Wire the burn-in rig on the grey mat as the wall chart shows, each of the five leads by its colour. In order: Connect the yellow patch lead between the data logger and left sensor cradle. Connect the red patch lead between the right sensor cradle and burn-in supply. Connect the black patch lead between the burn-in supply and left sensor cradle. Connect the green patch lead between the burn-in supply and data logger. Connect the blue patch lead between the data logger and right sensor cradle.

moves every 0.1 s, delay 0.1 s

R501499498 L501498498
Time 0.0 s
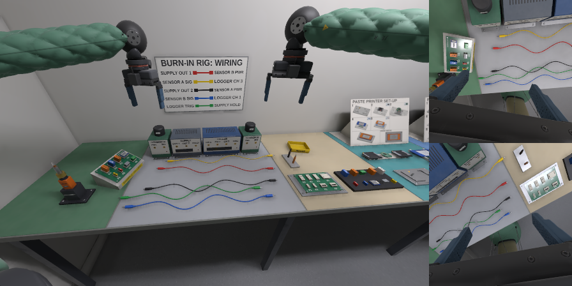C533 R564542387500600500597500477110e655505301 L436548392500600500597500477110e337513315

B499499505
B497497519
L500498498 B494495536
B492493549
B490491559
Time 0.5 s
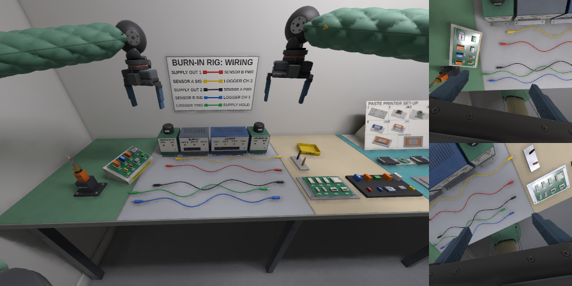C533 R563542387500600500597500477110e656505298 L435548391500600500597500477110e338513318

B489490564
R502499499 B490491562
B491492555
B493494540
B496497526
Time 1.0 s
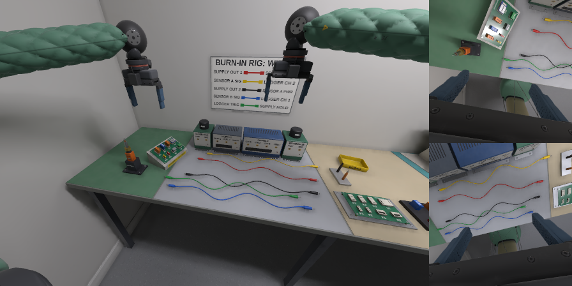C533 R564542387501600500597499477110e656505300 L436548392500600500597500477110e339513319

hold
hold
hold
hold
hold
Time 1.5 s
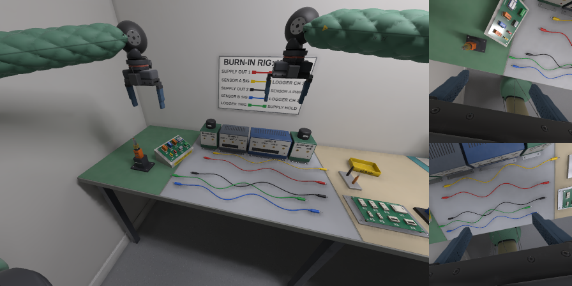C533 R564542387500600500597500477110e655506301 L436549392500600500597500477110e337513315

R516507500502506499460 L514506505502494500460 B500500500
R534518503503514498460 L530515515504487500460
R551528505505520498460e522516483 L544524523505481501460
R559534506506523497460e524517479 L551529527507477500460
R560537505507524497460e523518479 L552533527508476500460e543482537
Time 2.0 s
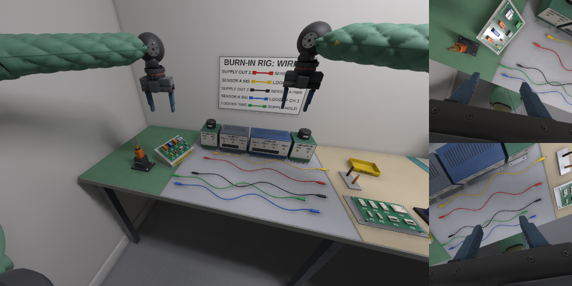C533 R580551390504600505590499456056e662509295 L450557400499600505600501499063e345508323

R557539504507525497475e521520481 L549535526508476500466e547484538
R555540503506525496500e518521484 L547536525508476499500e550488539
R555543504506525496500e516522486 L546539525508475499500e554493541
R553544505507525496500e514522488 L545540525508474499500e557496540
R551546504507526496500e512522491 L544543524508473500500e560500540
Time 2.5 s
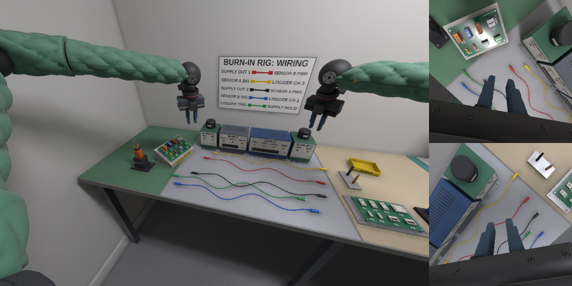C533 R610575393514598512559501419021e674519283 L476577415493598518590498544021e368500342

R549549503507528496500e509523495 L542546523509472500500e563504539
R546551503508528496500e507523499 L538548521509472500500e563509536
R540553502508530496500e504524503 L532550519509470499500e562514533
R534554501508531495500e500524509 L527552516510469499500e559521531
R524549501508529495500e497521514 L518547512510472500500e543536529
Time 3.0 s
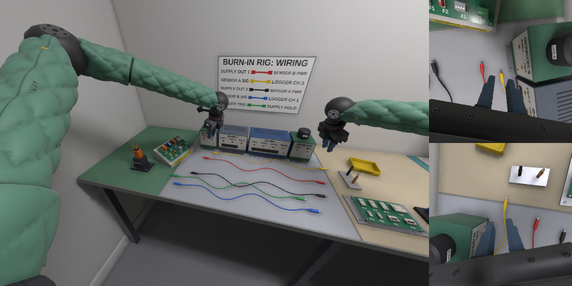C533 R637608395531594513502513401021e679533277 L498608428479594526548487587021e404503363

R514540500507524496500 L509539507508476500500e523548526
R506528499505516498500 L503530503505483499500e511546520
R501519499502508499500 L500520501503491499500e509529512
R500508499501504499500 L499508498e508516507
L500500498
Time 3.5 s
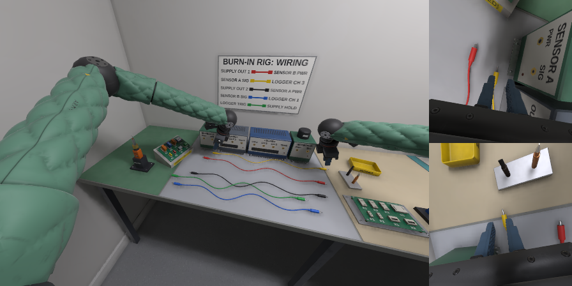C533 R642623395538592511477520405021e679538280 L501623430472592527523479595021e409518370

hold
hold
hold
hold
R498497499 L498499499
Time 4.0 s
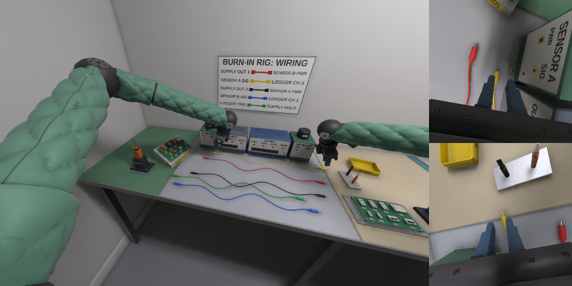C533 R642623395538592511476521405021e679539281 L501623430472592527524479595021e409519370

R497496499 L497498499
hold
hold
hold
R500509499 L500509499e505520507
R500520499 L500520499e503534510
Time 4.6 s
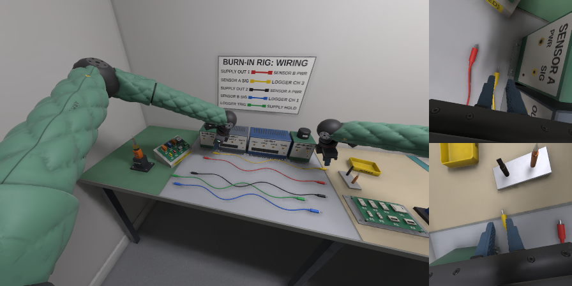C533 R642623395538592511476521405021e679539281 L501623430472592527524479595021e408521371

R500522500 L499523500e504531509
R499517500 L499518500
R499511499 L499510499
R499506498 L499506498
L499502499
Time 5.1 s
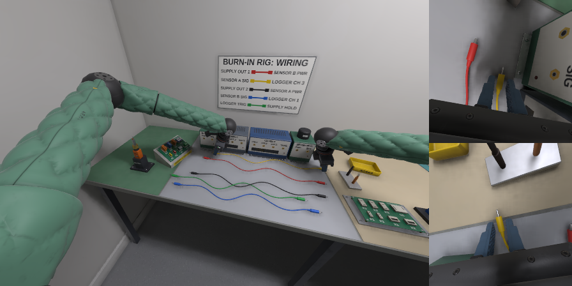C533 R642633395538592511476521405021e678543282 L501633430472592527524479595021e408529372

L499500499
hold
hold
R499499500500500500479 L499499500500500500479
hold
hold
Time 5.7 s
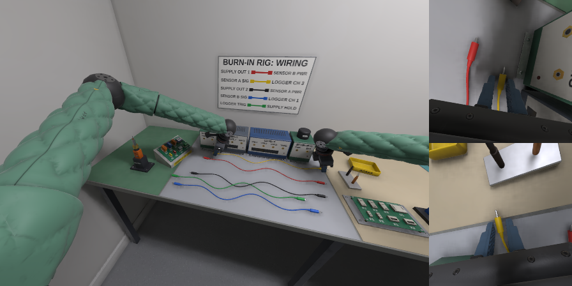C533 R642633395538592511476521405018e678543283 L501633430472592527524479595022e408529373

hold
hold
L499500499
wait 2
R491484498 L498487497500504501500
R482468498500498500500 L496474495499509502500e495489496
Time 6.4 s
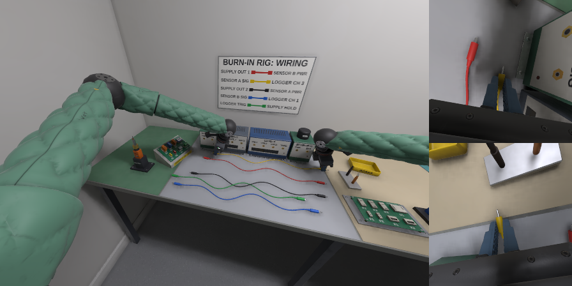C533 R642633395538592511476521405011e678543283 L501633430472592527524479595011e408529373

R470460499498486499500 L494468493498519502500e489485493
R460463499496473498500 L492472492498529503500e484488492
R452470501496467497500 L491478492498533504500e482492492
R447477503496464497500 L491483493497533505500e481495492
R444485505495464497500 L491489495497533505500e480498492
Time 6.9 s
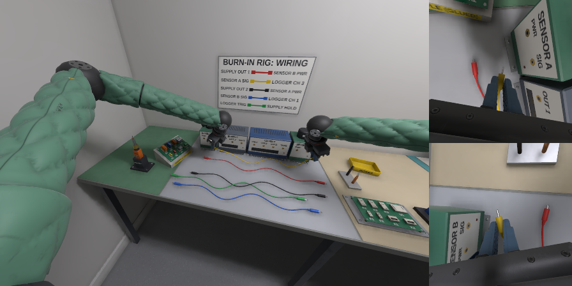C533 R621615396534591521518516403011e676535284 L498619426481591536566485573011e398520368

R444490506495465497500 L492491496497533504500e480500492
R443494509496465498500 L492494498497533504500e481503493
R445498512496464498500 L493495500497534504500e483505494
R451502516495464498500 L494497504497534504500e486507496
R460504519496466498500 L496499508498532504500e492509499
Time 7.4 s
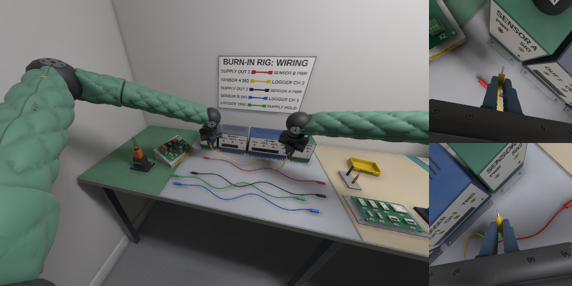C533 R592612401520592532576506436011e668530295 L494616426498593538598495519011e386519362

R472506520497469498500 L499501511498529503500e497508501
R484508520497474498500 L502501512498524503500e502509504
R493506518498484499500 L503499514499515502500e506509506
R499504515499493500500 L503499514500506501500
R501502508500497500500 L502499508
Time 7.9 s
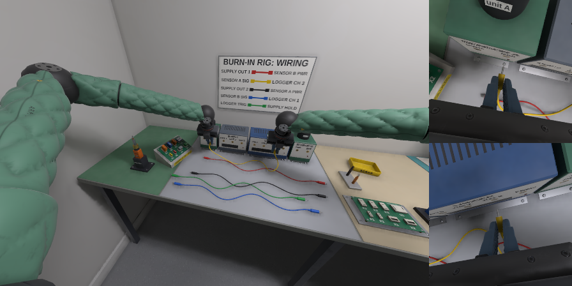C533 R580616412508594533597500475011e661532304 L494617433508594533597500477011e382521360

hold
hold
L500498499
L500499499500501500500
R501499500
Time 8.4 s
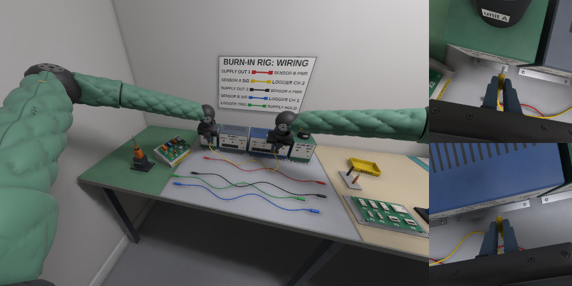C533 R581617413508594533597500477011e661533305 L494617434508594533597500477011e383522361

R501499501 L500499500
R501499502 L501499502
R502499503500501500500 L502499503
R502499503 L502498504
R501499504 L501498504
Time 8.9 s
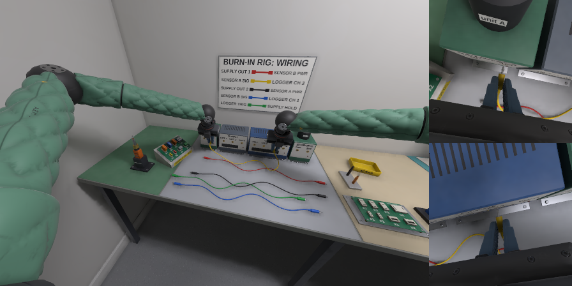C533 R581617415508594533597500476011e660533306 L495617436508594533597500476011e384522361

R501498504 L501498503
R501498504 L501498504
R502498504 L501499505
R502498505 L501499505
R502498505 L501499505
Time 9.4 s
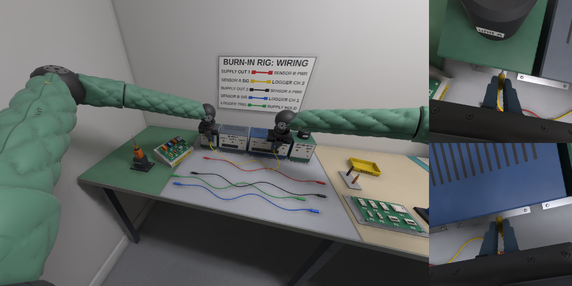C533 R582617417508594533597500476011e659533307 L495617438508594533597500476011e385523362

R502498506 L502499505
R502498507 L502499507
R502499508 L502499508
R502499508 L502499509e510502505
R502499508 L502499508
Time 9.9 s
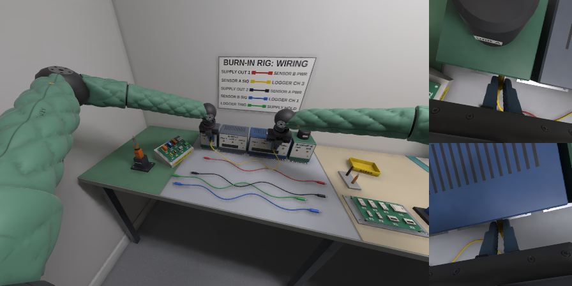C533 R582617420508595531597500476011e658534310 L496617441508595532597500476011e387524364

hold
hold
R501499502 L500499502
R500499498 L499498498
R500498497 L499498497
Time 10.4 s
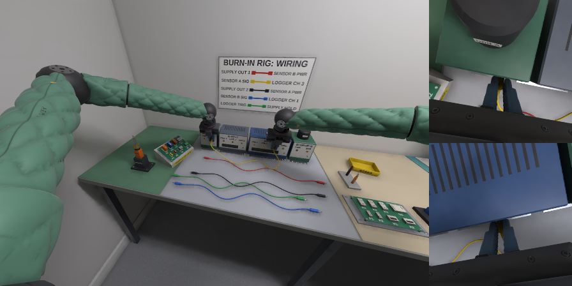C533 R582617420508595532597500476011e658534310 L496617441508594532597500476011e388523364

hold
R500498498
hold
hold
R500498499501500500510 L500498499500500500510
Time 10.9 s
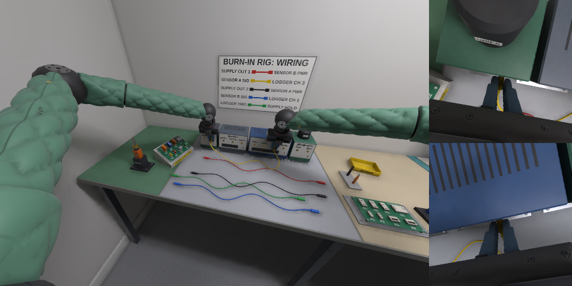C533 R582617418508594533597500476011e659534307 L496617439508594533597500476011e386522362

hold
hold
R500497499 L500497499
R500496499 L500496499
R501495497 L499494497
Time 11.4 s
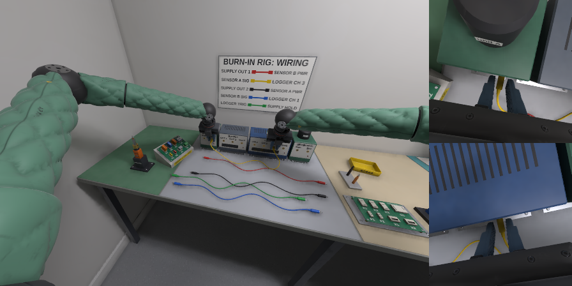C533 R582616419508594534597500476021e659534307 L496616440508594533597500476021e386522363

R504490489500504500500e500496499 L498490492500496500500
R508486480500510500500 L496486486500491500500
R516486471500520500500 L495486481501482500500
R525490466500529500500 L494489480500473501500e513490503
R532494463499533500500 L494494481500469501500e518490505
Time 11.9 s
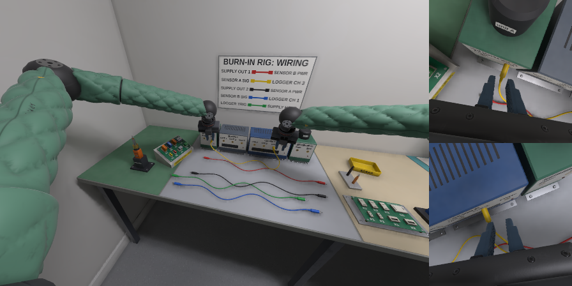C533 R588611409515594531589500455021e663530303 L494611433502594535600500496021e385519361

R538499460499535500500 L494499481500468500500e518493506
R540503460500535500500 L494502482500469500500e517498507
R542505460500535500500 L494504482500469500500e518500508
R542508461499535500500 L494508483500469500500e519503509
R539510464499534500500 L495510486500469500500e519506510
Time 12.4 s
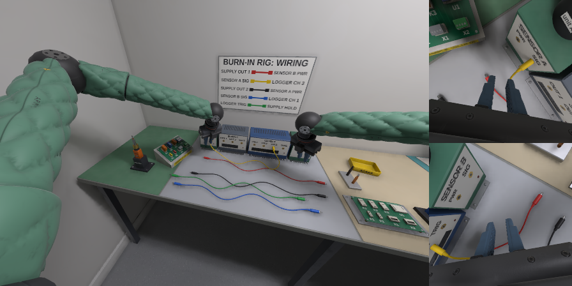C533 R609613388530594515543501410021e672529289 L490613424482594529584500554021e390514362

R535513469500534500500 L496513488499469500500e520509511
R530514474500533500500 L496514491500469500500e519511511
R521513481499530500500 L497514494500473500500e517513511
R512512487499525499500 L498513495500478500500e515512510
R506510493500517499500 L497511497500484500500e513510508
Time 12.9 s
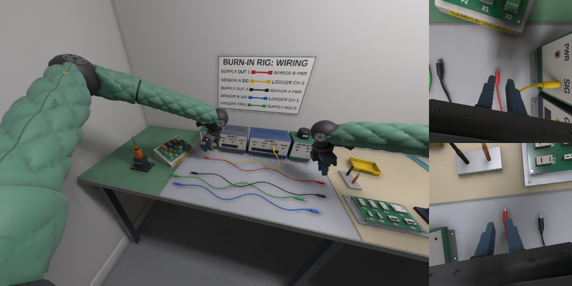C533 R625621375533594494483500401021e679534279 L488620419469594515543500590021e397516366

R502507496500510500500 L498507498500491500500
R500503497500505500500 L499503498500496500500
hold
L499499499
hold
R499501500 L499501499
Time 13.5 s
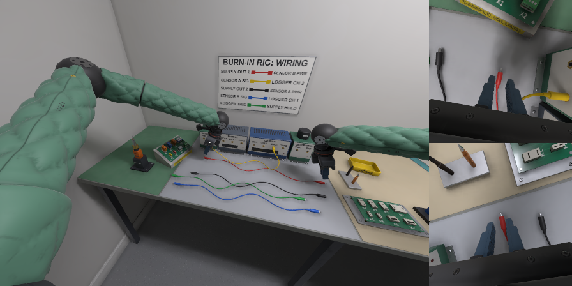C533 R626624373533594490470500405021e679536279 L488624419467594511532500595021e400518367

R499509499500501500500 L499510500
R498518499 L498519500e502525508
R498520499500501500500 L498521500e498533508
R498516499 L498518500500499499500
R499510499 L499511499
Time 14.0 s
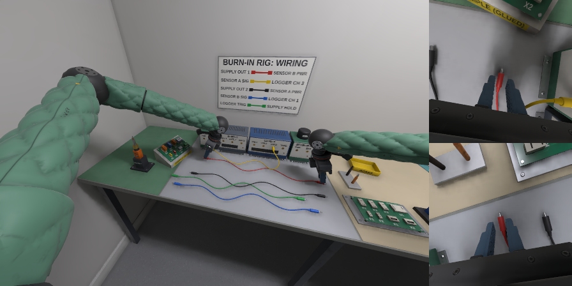C533 R626631373532594489469500405021e679539281 L488631419467594511532500595021e399526369

R499505499 L499504499
R499502498 L499501498
L499500499
hold
hold
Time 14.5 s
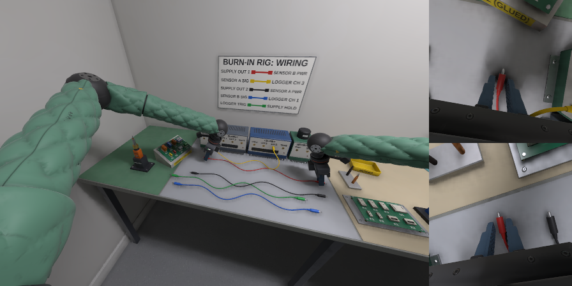C533 R626634373532594490469500405020e679540282 L488634419468594511531500595021e399528370

R499500499500500500480 L499500499500500500480
hold
hold
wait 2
L499500500
hold
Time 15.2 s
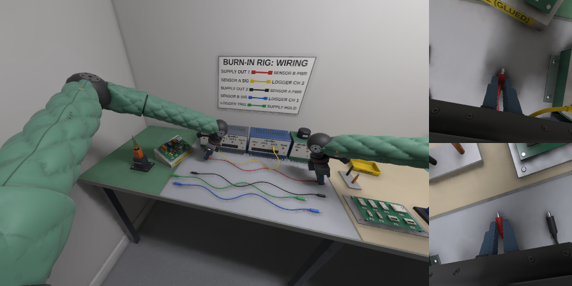C533 R626634373532594489468500405010e679540282 L488634419467594510531500595010e399528370

hold
R496485501e495492507 L500488500500502500500
R493470502500498500500 L501475500500506500500
R490463504500487500500 L504467499501515500500
R489467506500474500500 L506469498500524500500
R489472510500469499500 L509473499500528500500e499490497
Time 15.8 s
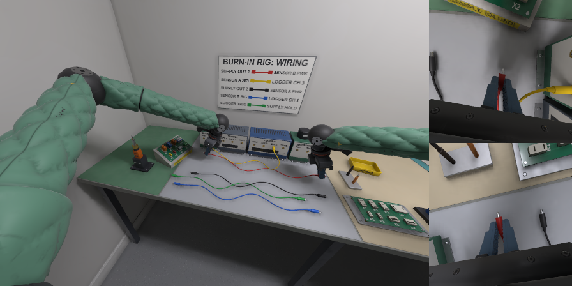C533 R623623374533594494482500402010e678535281 L490624418470594516547500589010e397524368

R488478512500469499500 L512478501500528500500e501491498
R488483516500468500500 L515482503500528500500e502495499
R488487517500468500500 L515486503500527500500e501499500
R487490519500468500500 L516489503500528500500e501501501
R487493521500468500500 L517491503500529499500e502503502
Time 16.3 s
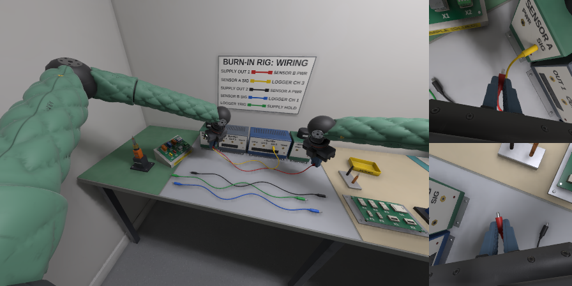C533 R617613383531594514542500409010e678531280 L497614420482594529585500552010e395518366

R488497523501468500500 L516496505500528499500e502507503
R488500524501468500500 L516499507500528500500e503509504
R490503526500468500500 L516502509500528500500e504512505
R492505528500468500500 L516504511500528499500e503513505
R495505524500473500500 L512505511500524499500
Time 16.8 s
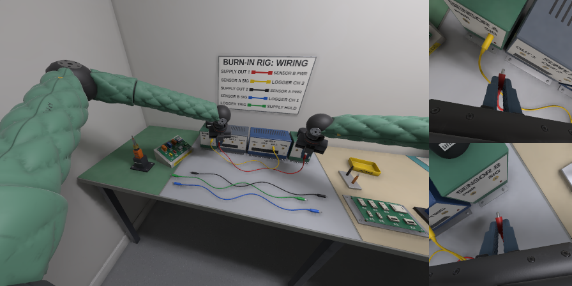C533 R611614397517594529587500450010e677531283 L507614424500594534600500501010e394520366

R497505520501478500500 L509505511501520500500
R500504517501486500500 L506505511501511500500
R501504514 L504505511
R501502508500499500500 L502502507500501500500
hold
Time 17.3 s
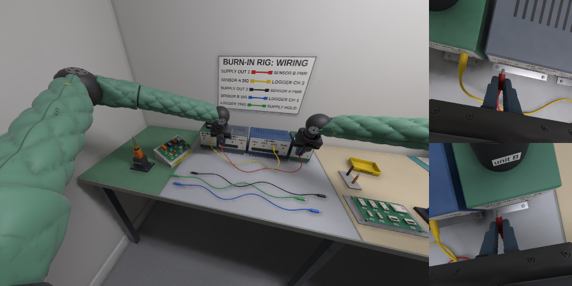C533 R611618407508594533597500476010e675535286 L511618431508594533597500477010e395525367

hold
hold
hold
hold
hold
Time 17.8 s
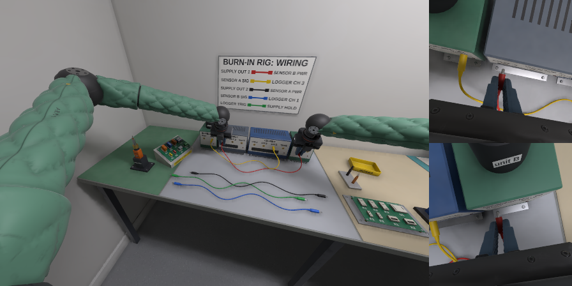C533 R611618407508594533597500476010e675535286 L511617431508594533597500476010e395525368

R500499499e496500507 L500499499
hold
hold
hold
R499498500 L499499501
R499498502 L499499503
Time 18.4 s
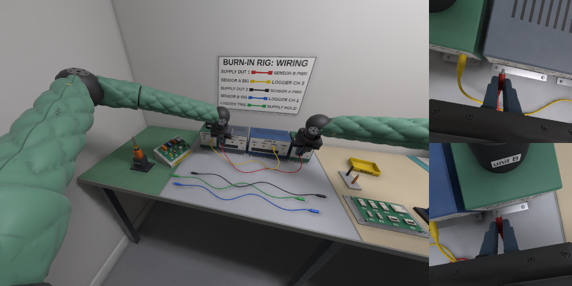C533 R611618407508594533597500476010e675535287 L512618431508594533597500476010e395525368

R499498504 L499499504
R500498505 L500498504
R500498504 L500498504
R500498503 L500499504
R501498504 L501499504
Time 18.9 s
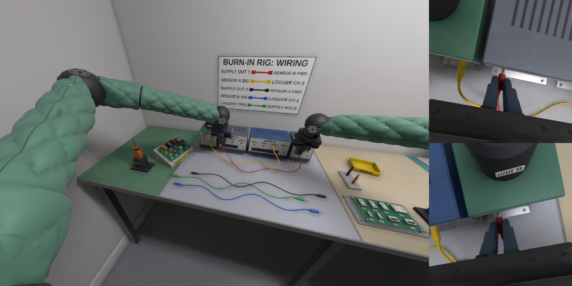C533 R611618409508594533597500476010e674535288 L512618433508594533597500476010e396526368

R501498505 L501499504
R501498506 L501499506e510503504
R501498507 L501499507
R502498508 L502499508
R502499510 L502499509501500499500
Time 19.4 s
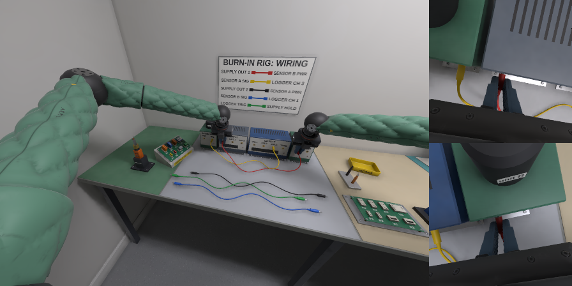C533 R612618412508595532597500476010e673535290 L512618436507594532597500476010e398525370

R502499509 L502499508
hold
hold
R500498502 L500498501
R499498498 L499498497
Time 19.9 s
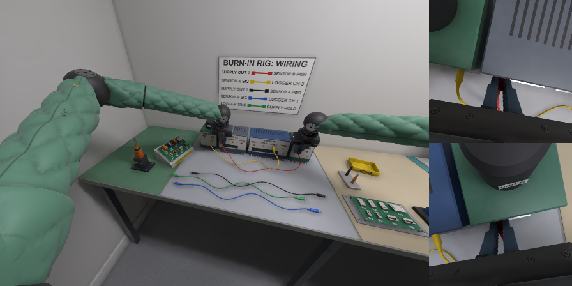C532 R612618413508595531597500476010e673535292 L513618437507595531597500477010e399526371

R499498497 L499498496
hold
L499498497
hold
hold
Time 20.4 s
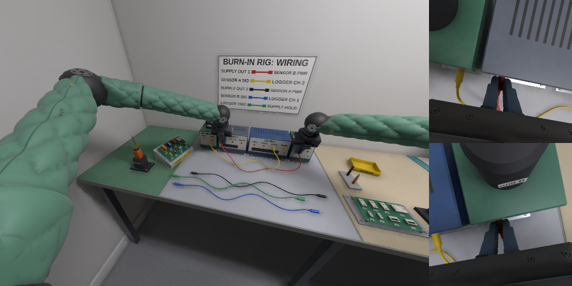C533 R612618411508594533597500477010e673535289 L512618435508594533597500476010e397525368

R499497499500500500511 L499498498500500500511
hold
L499497498
R499497499
R499497499 L499497499
R499495497 L498496498500499500500
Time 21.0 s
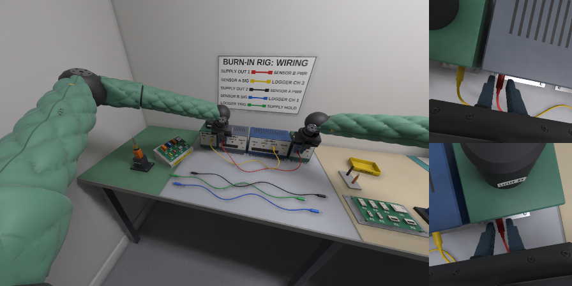C533 R612617412508594533597500477021e673535289 L512617435508594533597500476021e397525368

R499490489500504500500 L494491490500496500500
R498486479500509500500e502493495 L489486481500491500500e495492496
R499486468500519500500e502491493 L482486472500481500500e495489495
R501489460500528500500 L475488466500472500500e493488494
R502493455500532500500 L470494462500468500500e491492494
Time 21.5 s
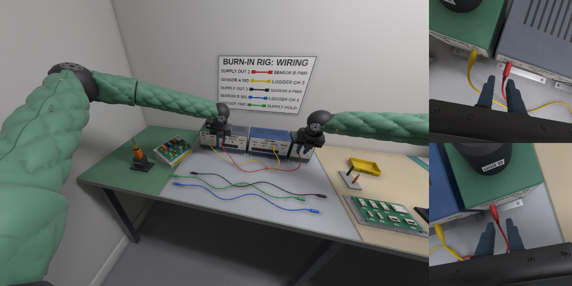C533 R612613403513594532592500461021e676531284 L508613428503594534600500492021e393521365

R502497452499533500500 L467498459499466500500e490495494
R502502449499533500500 L464503458499466500500e488499494
R503505449499533500500 L464505458499467500500e488502495
R504508452499533500500 L466508460499467501500e491504497
R504510455499533500500 L468510462500466501500e491506498
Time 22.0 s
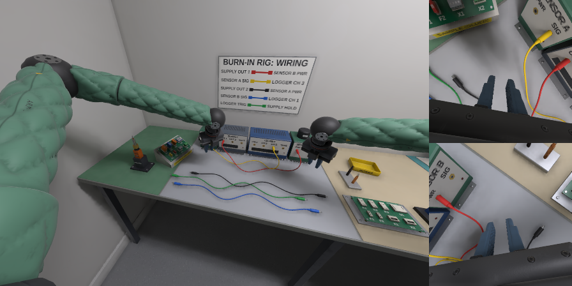C533 R614613377529594518553501415021e680530275 L490613406483594529585499552021e384517360

R503513460499533500500 L471513467500466500500e493509499
R502514465500533500500 L474515471499467500500e494510500
R501514474500529500500 L481514479499471500500e499511503
R501512483499524500500 L488512486499476500500e503511505
R500511490499517500500 L493511492500483500500
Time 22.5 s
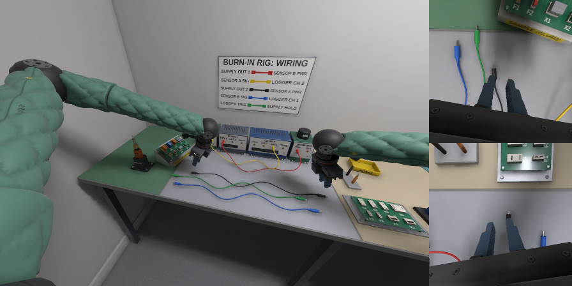C533 R616621356534594497490501400021e683534272 L476621389468594512535500594021e379521359

R499508496500510500500 L497509496500490500500
R499504498 L498504497
hold
L499499499500500500500
hold
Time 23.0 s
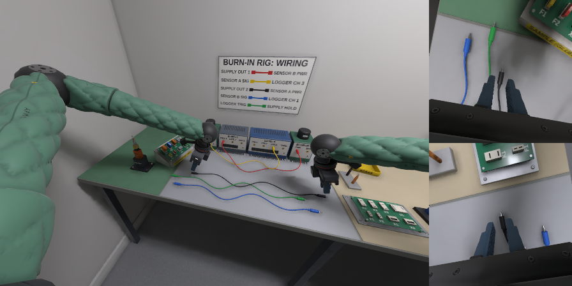C533 R616624355533594492477500403021e683535272 L475624387467594508523500597021e379522359

R499500499 L499501500
R499509499500501500500 L499509501500499500500
R499518498500502500500 L498518502500497500500
R499520499500502500500 L498521502
R499517499 L499518501500499500500
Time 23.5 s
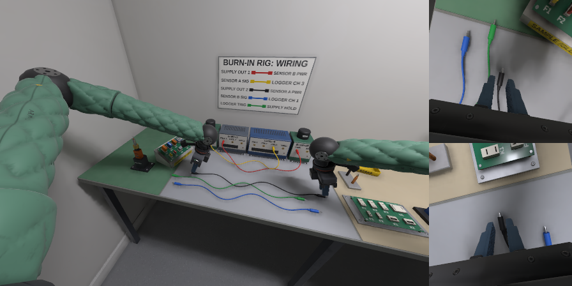C533 R616628354533594492476500403021e683537274 L474628388467594507520500598021e380525361

R499511499 L500511499500499500500
R499506499 L499506498e502512504
L499502499e501509503
Le503506503
R500500499
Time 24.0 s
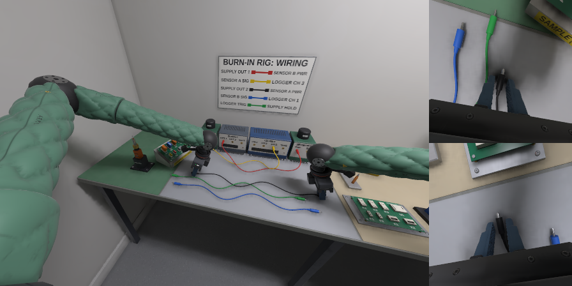C533 R615634354533594492475500403021e682540275 L474634388466594506519500598021e380529362

hold
R500500499500500500479 L499500499500500500479
hold
hold
hold
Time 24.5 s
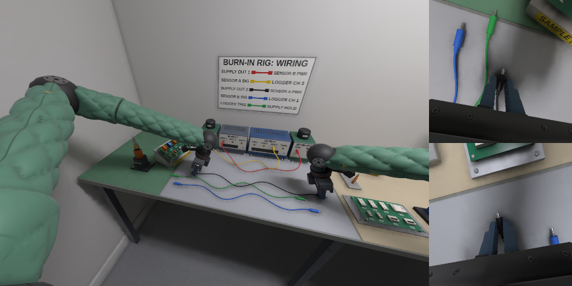C533 R616634354533594492475500403011e682540275 L474634389466594506519500598011e380529362

hold
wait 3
R493486503500499499500 L499488502500502500500
R484472508500495499500e490486516 L500476504500505500500
R469465517500484500500e484479525 L500471508500514500500
R457467525500474500500 L499472512500522500500
